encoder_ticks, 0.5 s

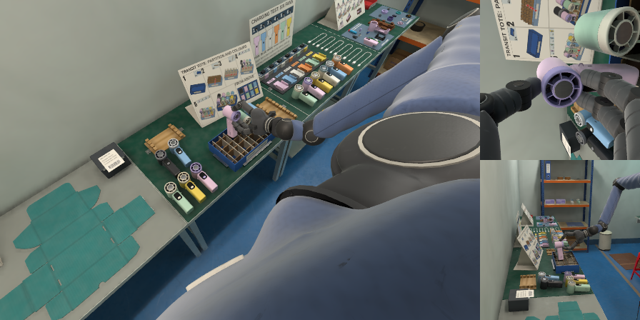R joints 58 82 -117 118 41 -24 -105, 662 -498 1000, 92 12 -38, -39 8 -92, 42, tips 0 -32 176, 15 33 178, -15 31 177. Torso joints 916. Base. Camera 108 -56 1719, 43 -35 -83, -64 -77 0
2706,2976,719,3389,2511,1781,855,42,0,-32,176,15,33,178,-15,31,177,916,0,0,2048

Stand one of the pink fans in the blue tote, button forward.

2686,2953,717,3370,2550,1774,837,27,0,-10,168,15,14,173,-15,15,173,916,0,0,2048
